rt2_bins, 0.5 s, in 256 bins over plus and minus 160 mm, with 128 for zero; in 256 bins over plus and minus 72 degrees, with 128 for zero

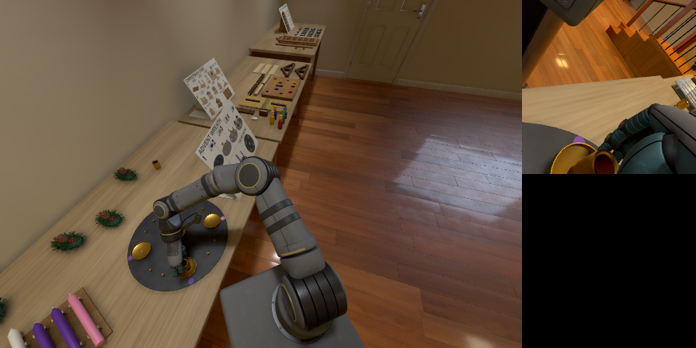R 318 285 64, 1 0 -100, -95 31 -1, 23, tips 12 19 105, 17 56 105, 3 55 104. Base. Head -22 48. Camera 14 130 764, 62 -25 -74, -37 -93 0

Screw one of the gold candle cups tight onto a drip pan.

0 128 129 128 128 128 30 227 129 129 128 128 128 128 128 128 128 128 128 128 128 128
